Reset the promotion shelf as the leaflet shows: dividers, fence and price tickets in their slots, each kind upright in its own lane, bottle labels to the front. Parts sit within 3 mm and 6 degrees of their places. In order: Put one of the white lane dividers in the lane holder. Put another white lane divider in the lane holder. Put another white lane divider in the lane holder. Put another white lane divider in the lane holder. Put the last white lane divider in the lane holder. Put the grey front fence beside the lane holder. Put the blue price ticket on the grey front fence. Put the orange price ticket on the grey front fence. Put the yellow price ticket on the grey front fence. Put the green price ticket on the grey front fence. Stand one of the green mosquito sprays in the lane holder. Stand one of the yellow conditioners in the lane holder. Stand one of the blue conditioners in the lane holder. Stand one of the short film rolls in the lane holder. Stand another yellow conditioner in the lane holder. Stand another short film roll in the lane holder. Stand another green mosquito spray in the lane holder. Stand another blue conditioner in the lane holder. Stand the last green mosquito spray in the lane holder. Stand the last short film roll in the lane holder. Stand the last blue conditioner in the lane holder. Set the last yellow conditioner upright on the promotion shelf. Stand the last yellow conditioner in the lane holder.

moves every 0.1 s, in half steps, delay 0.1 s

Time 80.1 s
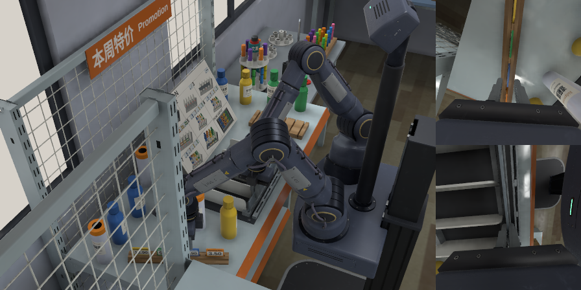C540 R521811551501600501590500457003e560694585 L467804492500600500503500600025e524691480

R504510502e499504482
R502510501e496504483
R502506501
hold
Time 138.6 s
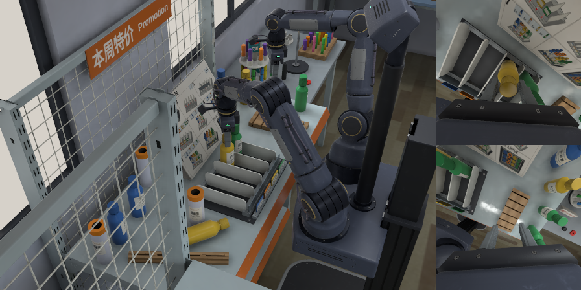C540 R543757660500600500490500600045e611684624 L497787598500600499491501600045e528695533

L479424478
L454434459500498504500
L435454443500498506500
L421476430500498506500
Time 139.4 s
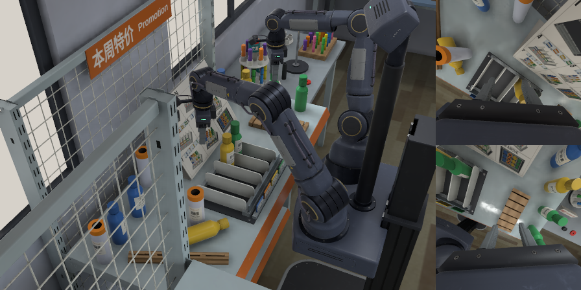C540 R543757660500600500490500600045e611684624 L475768579494600499490500599058e526691519

L404506428499498508500
L406506430499498508500
L405506432499498508500
L402506433501498509500
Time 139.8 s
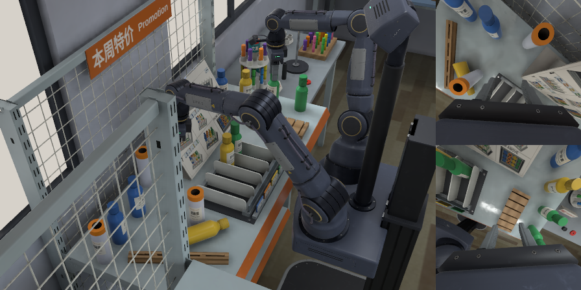C540 R543757660500600500490500600045e611684624 L454769563489599498488501599058e519695515

L403510436501498509500
L408514440499500508500
L416520448500500506500
L441524465
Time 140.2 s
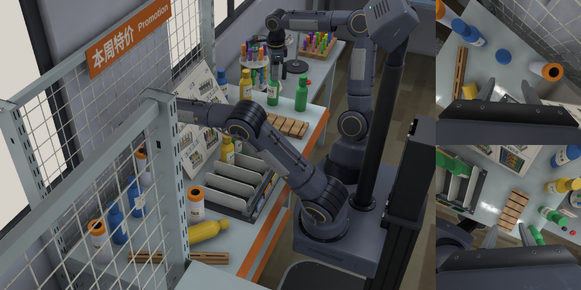C540 R543757660500600500490500600045e611684624 L430772548482598498487500599058e509703513

L465524479
L486514492
L499504497499498502500
hold
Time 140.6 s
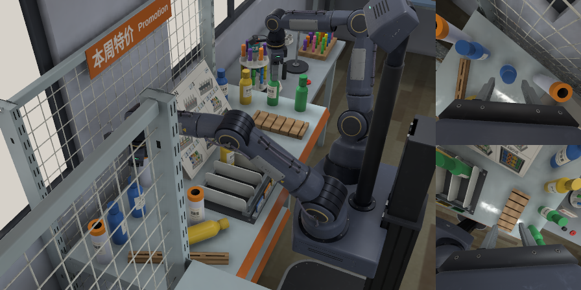C540 R543757660500600500490500600045e611684623 L420777542481598498487500599058e503709513

hold
hold
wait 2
L504498502
hold
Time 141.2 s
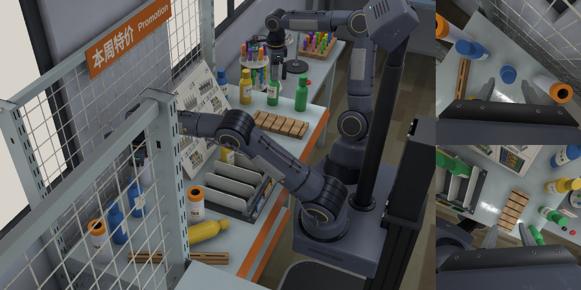C540 R543757660500600500490500600045e611684623 L420777543481598497486500599058e503709513

hold
hold
L495524496
L490546494500502500500
L489554495
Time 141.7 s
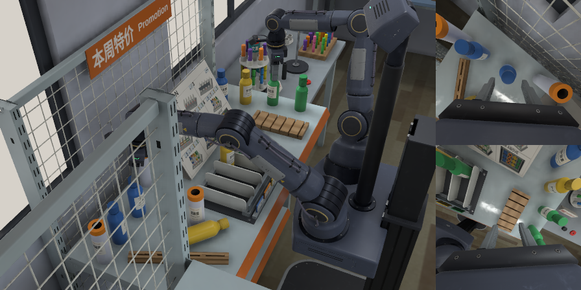C540 R543757660500600500490500600045e611684623 L420777543481598497486500599058e503709513

L491546496
L497526497
L501508498
hold
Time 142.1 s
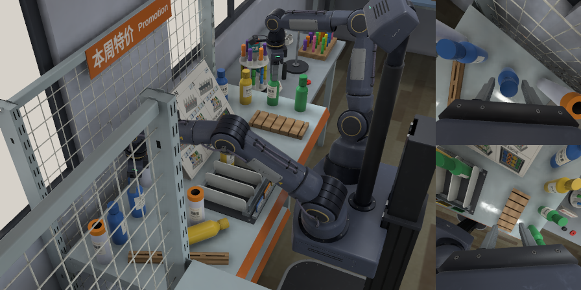C540 R543757660500600500490500600045e611684624 L418788542481598497487500599058e500714514

L501498498499500502460
L501498498499500502460
L503498499502500501460
hold
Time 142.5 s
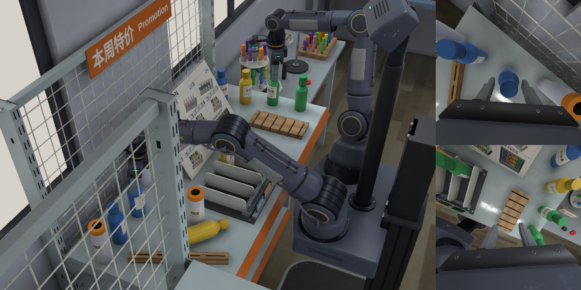C540 R543757660500600500490500600045e611684623 L418788542480598497487501599058e500713514

L503498499500500500460
L501498498500500500467
hold
hold
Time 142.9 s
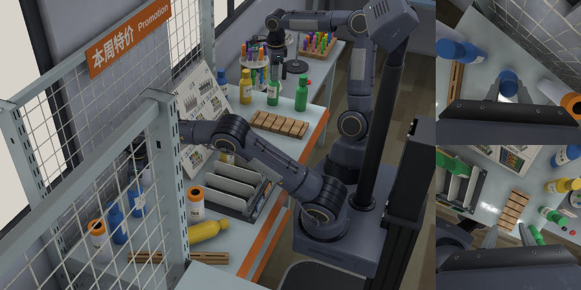C540 R543757660500600500490500600045e611684624 L418788542480598497487500599033e500713514

L503498499
hold
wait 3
L501470498
L504442500
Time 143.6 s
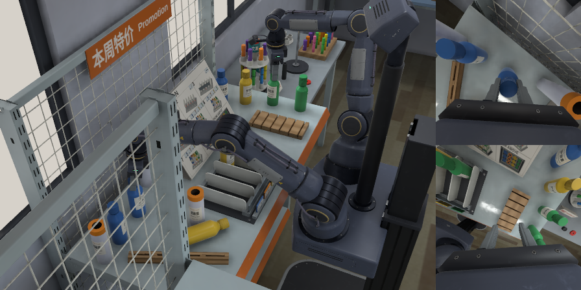C540 R543757660500600500490500600045e611684623 L418788542480598498487500599033e500713514

L523430507
L546432515
L575440527500502500500
L602450536500504500500
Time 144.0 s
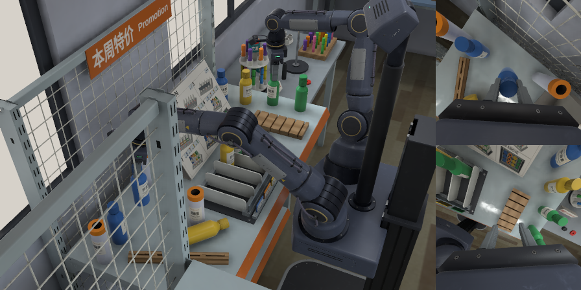C540 R543757660500600500490500600045e611684623 L424774544480598498487500599033e505707513

L614458539500504500500
L618460540
L618462540499504497500
L618464540
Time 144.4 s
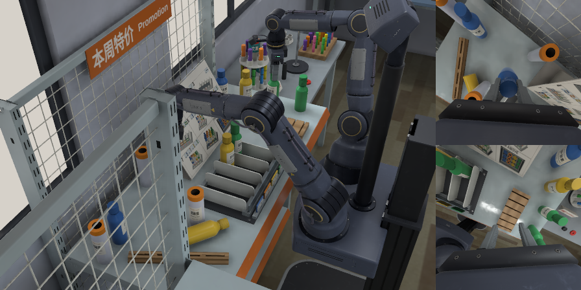C540 R543757660500600500490500600045e611684624 L449765553480598498490500599033e521692510

L615466541501504498500
L615474541
L597498532500502500500
L572522524500502500500
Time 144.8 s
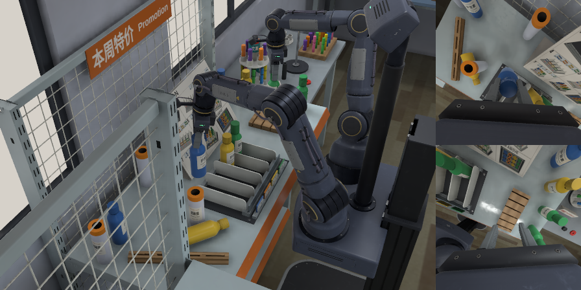C540 R543757660500600500490500600045e611684624 L474760562480598499493500600033e534684506

L542538513
L520540504
L506524500
L503508499
